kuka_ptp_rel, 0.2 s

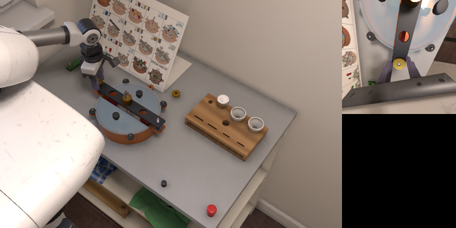R joints -91 106 100 117 79 74 -136, 602 247 931, 0 0 -100, -92 -39 0, 38. Torso joints 673. Base. Camera 10 -496 1949, 49 36 -80, 59 -80 1

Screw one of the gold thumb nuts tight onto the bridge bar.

PTP_REL {A1 0.11, A2 0.54, A3 0.38, A4 0.00, A5 -0.34, A6 -0.51, A7 -7.51}
GRIP(0.0)
